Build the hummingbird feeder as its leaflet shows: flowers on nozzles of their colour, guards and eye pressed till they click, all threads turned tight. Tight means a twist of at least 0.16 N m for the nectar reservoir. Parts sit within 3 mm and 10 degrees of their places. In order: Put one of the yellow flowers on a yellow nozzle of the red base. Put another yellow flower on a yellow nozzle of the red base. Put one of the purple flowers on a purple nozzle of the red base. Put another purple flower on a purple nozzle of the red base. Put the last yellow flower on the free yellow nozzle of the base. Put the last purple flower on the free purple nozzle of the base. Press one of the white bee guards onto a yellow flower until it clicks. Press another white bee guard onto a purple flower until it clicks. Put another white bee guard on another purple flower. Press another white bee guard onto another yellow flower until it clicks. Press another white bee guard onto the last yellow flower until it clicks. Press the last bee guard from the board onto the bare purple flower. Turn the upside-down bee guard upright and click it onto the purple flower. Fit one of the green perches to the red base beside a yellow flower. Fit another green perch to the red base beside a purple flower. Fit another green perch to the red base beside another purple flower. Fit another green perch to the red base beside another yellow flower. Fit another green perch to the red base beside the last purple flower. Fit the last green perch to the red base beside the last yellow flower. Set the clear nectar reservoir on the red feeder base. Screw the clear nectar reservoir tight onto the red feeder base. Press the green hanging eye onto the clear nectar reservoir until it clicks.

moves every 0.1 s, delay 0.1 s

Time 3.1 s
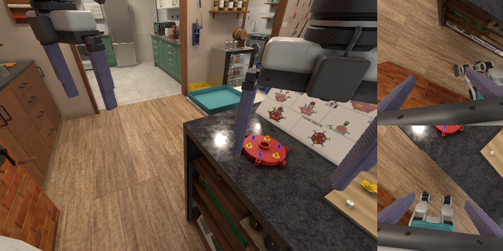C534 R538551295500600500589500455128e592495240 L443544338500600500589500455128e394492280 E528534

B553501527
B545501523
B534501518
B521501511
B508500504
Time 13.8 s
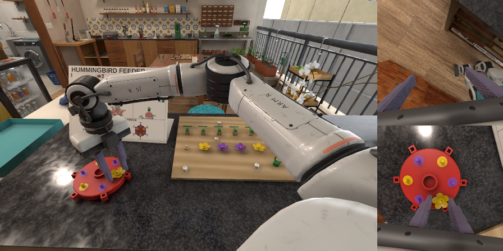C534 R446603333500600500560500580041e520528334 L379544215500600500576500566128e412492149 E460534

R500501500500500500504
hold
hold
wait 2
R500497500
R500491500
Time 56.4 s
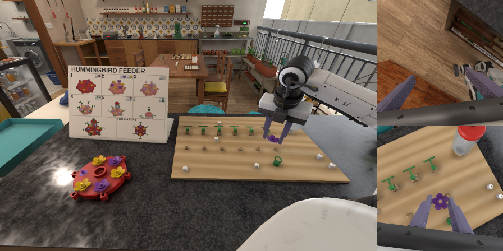C534 R574593366517595524581500442041e619551301 L379543215500600500576500566128e412492149 E460534

R438500497500496500500
R437501496499496500500
R437501495499496501500
R437500495500496502500e460478534
R438499495500496501500e457475531
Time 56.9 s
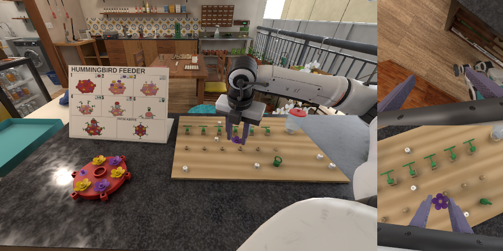C534 R540594363516595525585499448041e603539322 L379543215500600500576500566128e412492149 E460534

R438499494500496501500e453478528
R438500492500495501500
R438500491500495501500
R438500491500496501500
R439500489500496501500
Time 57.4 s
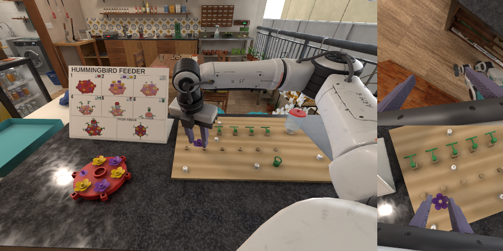C534 R506594359514596526589499455041e575528337 L379544215500600500576500566128e412492149 E460534

R439500488500496501500e444490506
R439500487501495501500
R439499487501495501500
R439500486500496501500
R439500485500496501500
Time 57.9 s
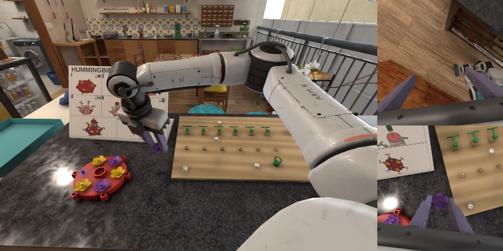C534 R472593351512595527592499462041e542524339 L379543215500600500576500566128e412492149 E460534

R440500484501495501500
R440499483501495501500
R440500482500496501500
R441500482500496501500
R443500483501496501500
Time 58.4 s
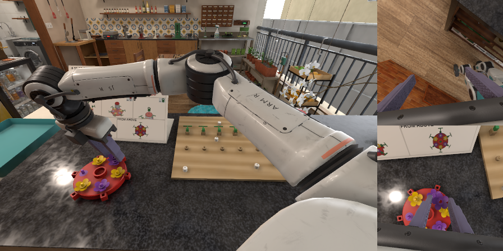C534 R439594341510596527595499468041e510526328 L379543215500600500576500566128e412492149 E460534

R448499485501496501500
R462502489501497501500
R477504495501498501500
R490507500
R498509501501499501500
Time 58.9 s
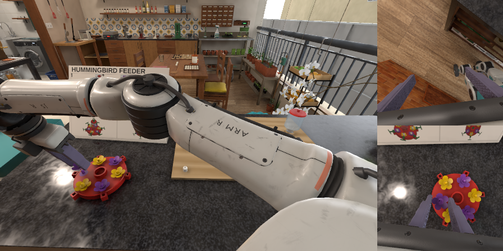C534 R419595334509596528596499473041e488531308 L379544215500600500576500566128e412492149 E460534

R500506501
hold
hold
hold
R500502501
R499505502
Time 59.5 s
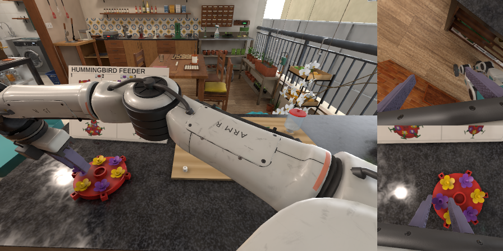C534 R418597334508595529597500474041e488532308 L379544215500600500576500566128e412492149 E460534

R499506501
R500506500
R500507500
R500508501
R500507500
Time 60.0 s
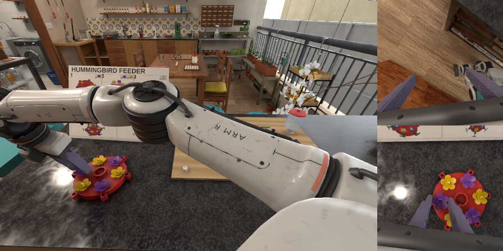C534 R418600335508595529596500474041e488534308 L379543215500600500576500566128e412492149 E460534

R500506500
R500504500
hold
hold
R500501500500500500510
R500501500500500500504
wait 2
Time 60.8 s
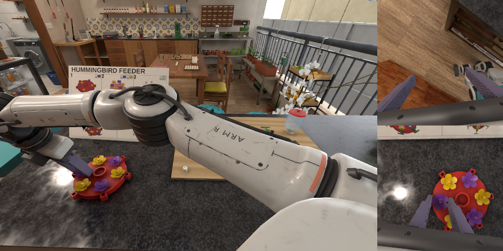C534 R418603335508595529596500474041e488535308 L379544215500600500576500566128e412492149 E460534

hold
hold
R500496500
R500491500
R501485500
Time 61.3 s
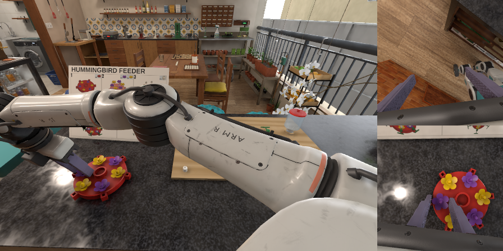C534 R418602335508595529596500474045e488535308 L379543215500600500576500566128e412492149 E460534

R503479500
R512481501499500500487
R527490503498500500500
R542497504496501501500
R553500504496501501500
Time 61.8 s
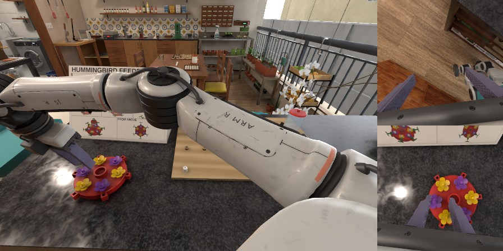C534 R424594335507596528597500474045e494529316 L379544215500600500576500566128e412492149 E460534

R559500503495501500500
R561501503495501500500e560495532
R562501504495501500500e562496526
R563501504494501500500e563499520
R563501504494501500500
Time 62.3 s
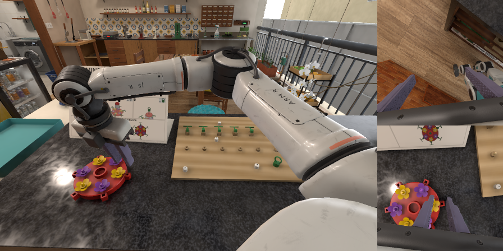C534 R455594338505598521596501473032e526526336 L379544215500600500576500566128e412492149 E460534

R563501504495500500500
R562500504495500500500
R559500504495501500500
R549502503496501500500
R533505502
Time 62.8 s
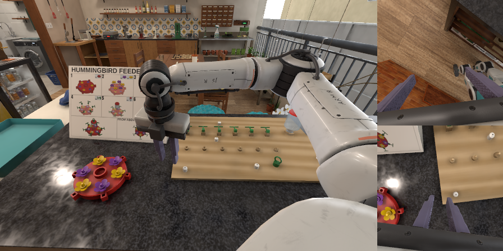C534 R489595340502599512596501472032e562529340 L379544215500600500576500566128e412492149 E460534

R518507501498500499500
R507509501
R502508501
R500505500
hold
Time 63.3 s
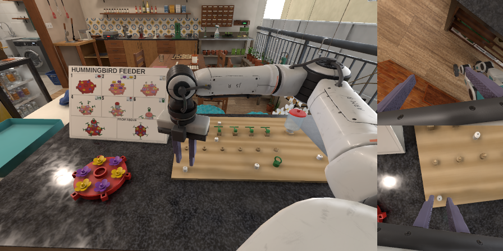C534 R499598341503600509596500472032e572532338 L379544215500600500576500566128e412492149 E460534

hold
hold
R499506501
R499512501
R500515501
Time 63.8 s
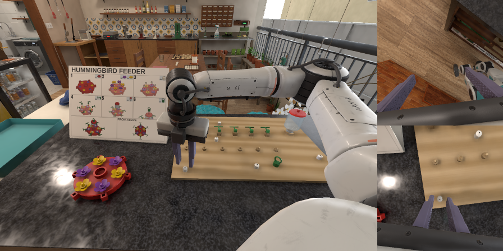C534 R498600341503600509596500472032e571532338 L379544215500600500576500566128e412492149 E460534

R500515500
R500511500
R500507499
hold
hold
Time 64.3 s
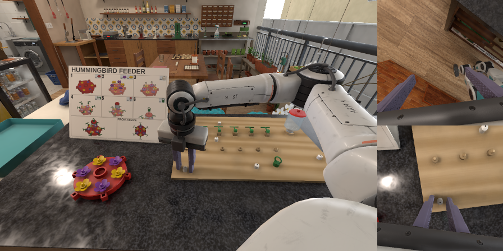C534 R498606341503600509596500472032e571535339 L379544215500600500576500566128e412492149 E460534

hold
R500500501500500500468
hold
hold
hold
hold
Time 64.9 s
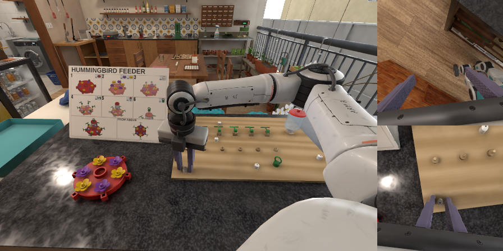C534 R498606341503600509596500472016e571535339 L379544215500600500576500566128e412492149 E460534

hold
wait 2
R500494500e500493499
R498487499e500490499
R492477497e492490501
R483470496
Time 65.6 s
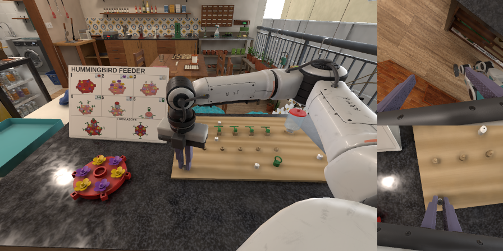C534 R498603341503600509596500472014e571532338 L379543215500600500576500566128e412492149 E460534

R467477492
R451488488
R442496486
R438499485
R438501485
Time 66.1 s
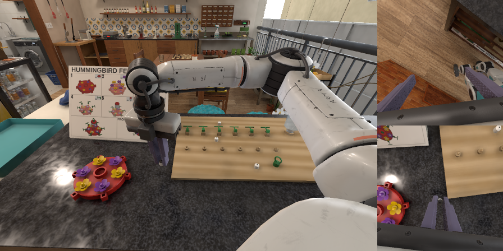C534 R477594336504600509596499472014e549527340 L379544215500600500576500566128e412492149 E460534

R437500485e441497487
R437500485e441497481
R437500485501499501500
R440501486
R446501488
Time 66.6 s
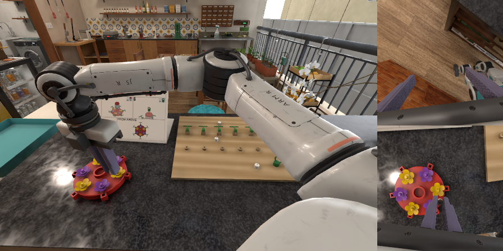C534 R443593327504600509596498472014e515526331 L379543215500600500576500566128e412492149 E460534

R461502492
R477504496
R490507500
R497509501
R500506501
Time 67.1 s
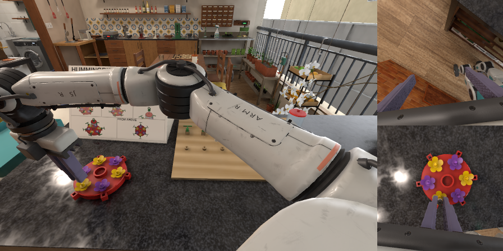C534 R425595322503599510596499472014e498529319 L379543215500600500576500566128e412492149 E460534

hold
hold
hold
R500504501
R501507501
R501507501
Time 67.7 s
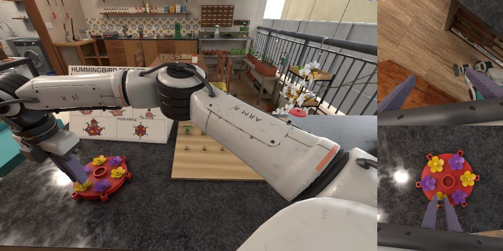C534 R425597323503599510596500472014e498530320 L379544215500600500576500566128e412492149 E460534

R500506501
R500506500
R500506500
R500507500
R500508500
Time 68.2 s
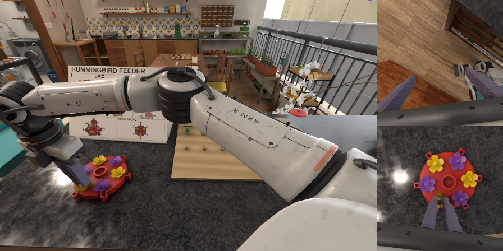C534 R425601323503599510596500472014e498532320 L379544215500600500576500566128e412492149 E460534

R500511500
R500513500
hold
hold
R500507500
R500502500499500500510
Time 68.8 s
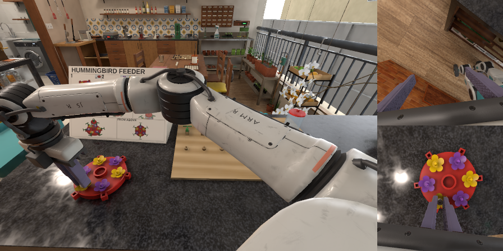C534 R425601323502599510596501472014e498532321 L379544215500600500576500566128e411492150 E460534

R500501500500500500506
hold
hold
hold
R500499500
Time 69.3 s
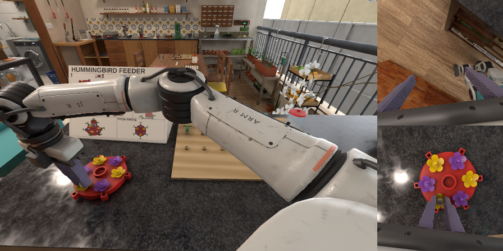C534 R425601323503599510596500472020e498532320 L379543215500600500576500566128e412492149 E460534

hold
R500493500
R501488501
R505485503
R511486506500500500512
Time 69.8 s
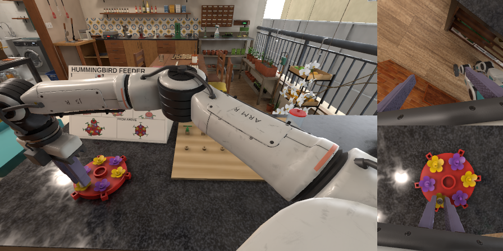C534 R425599323503599510596500472020e499530320 L379543215500600500576500566128e412492149 E460534

R526491514
R542497522
R552500528
R556501531
R558500531499500499500
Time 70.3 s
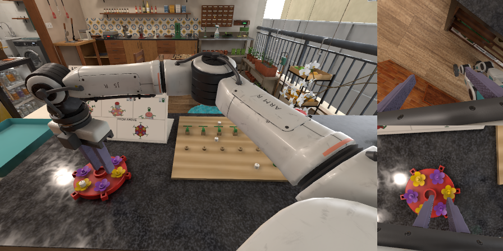C534 R442595332502599510596501472032e516527332 L379543215500600500576500566128e412492149 E460534

R558500531e556498516
R558500531
R558501531
R558501531
R558500531
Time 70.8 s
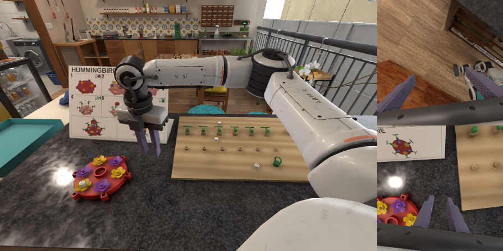C534 R474595350502600510596501472032e547528340 L379544215500600500576500566128e412492149 E460534

R557500531500501499500
R557500531
R557500531e542503489
R557500531
R555500530
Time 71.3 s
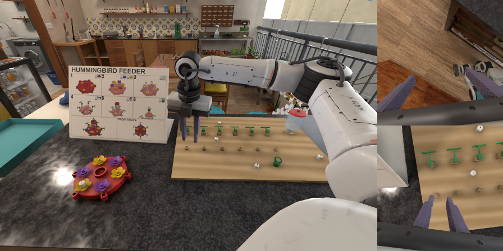C534 R505595367502600510596501472032e575532337 L379544215500600500576500566128e412492149 E460534

R551501527
R538502520
R524504512
R511507506
R503509502
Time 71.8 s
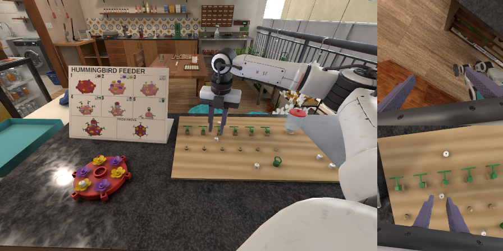C534 R528596380502600509596500472032e589535331 L379544215500600500576500566128e412492149 E460534

R500506501
hold
hold
hold
R499507499
R499513500
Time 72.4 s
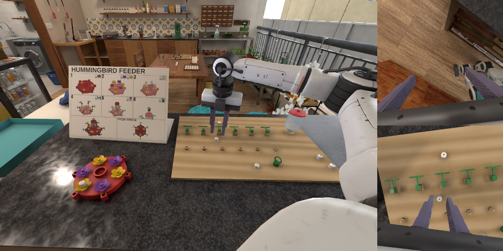C534 R529598381503599510596500472032e589536331 L379544215500600500576500566128e412492149 E460534

R500516500
R499515500
R500512500
R500507500
R500503500
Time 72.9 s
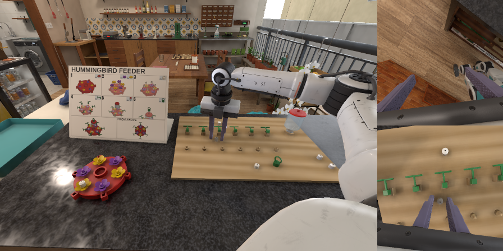C534 R529606380503599510596500472032e589537332 L379544215500600500576500566128e412492149 E460534

hold
hold
R500500500500500500468
hold
hold
hold
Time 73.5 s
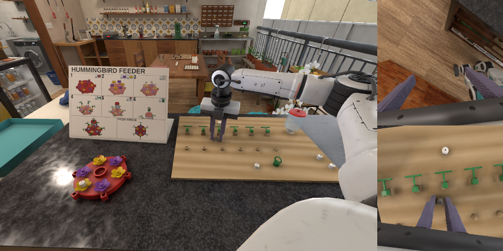C534 R529606380503599510596500472015e589538332 L379544215500600500576500566128e412492149 E460534

hold
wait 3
R500494500
R499486499
R493476495
R484470490
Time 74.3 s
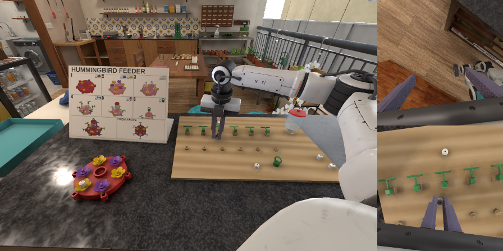C534 R529602380503599510596500472014e589537331 L379544215500600500576500566128e412492149 E460534

R468476481e483488508
R455488472e475488511
R448497467e468491513
R445500465e463493513
R445500465e461491511
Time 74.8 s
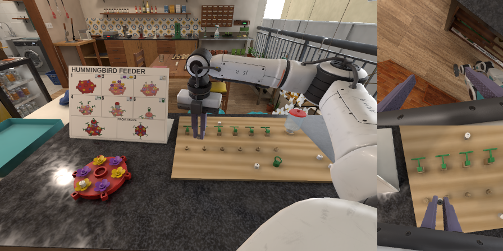C534 R507594366504599510596499471014e578532336 L379544215500600500576500566128e412492149 E460534

R445500465
R444500465
R444500465
R445500465
R445500465e447494496
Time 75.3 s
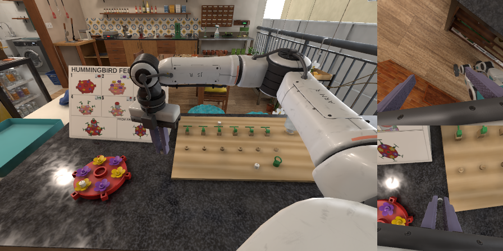C534 R477594347504599510596499471014e552528340 L379544215500600500576500566128e412492149 E460534

R444500465e445494491
R444500466500499501500e446497487
R447500467e447499483
R452500469
R465502478
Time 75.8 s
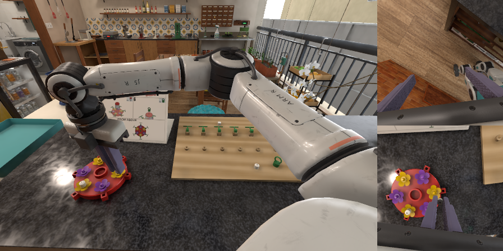C534 R447594327504599510596499472014e522526334 L379544215500600500576500566128e412492149 E460534

R479504487
R491507495
R498508499
R500506501
hold
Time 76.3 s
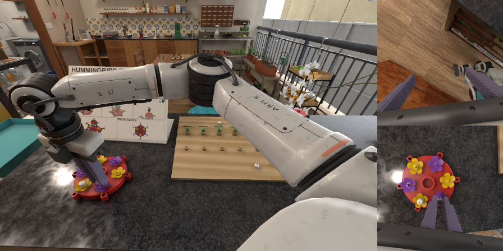C534 R439597322503599510596500472014e511528329 L379544215500600500576500566128e412492149 E460534

hold
R500500500
hold
R500503500
R500506500
R500507500
R500505500
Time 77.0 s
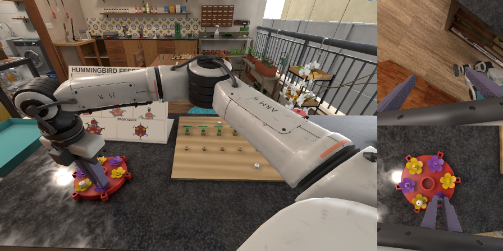C534 R439599322503599510596500472014e511529329 L379544215500600500576500566128e412492149 E460534

R500505500
R500506500
R500508500
R500508500
R500510500
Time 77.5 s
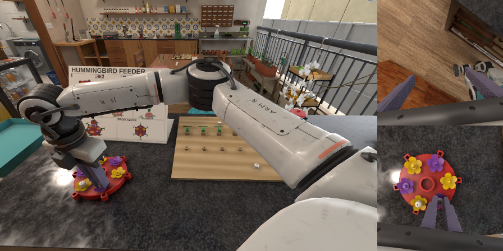C534 R439602322503599510596500472014e511530329 L379544215500600500576500566128e412492149 E460534

R500512501
hold
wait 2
R500506500
R500501500499500500510
R500500500499500500506
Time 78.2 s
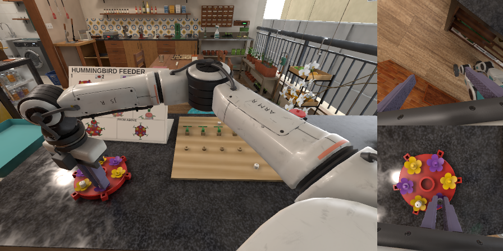C534 R439602322503599510596500472014e511530330 L379544215500600500576500566128e412492149 E460534

R500500500500500500500
hold
R500499500
R500494500
R501488500
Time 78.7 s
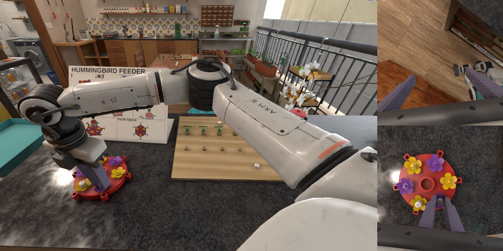C534 R439601322503600510596500472020e511530329 L379544215500600500576500566128e412492149 E460534

R504485502
R510485504500500500512
R525491510
R540497515
R550499519
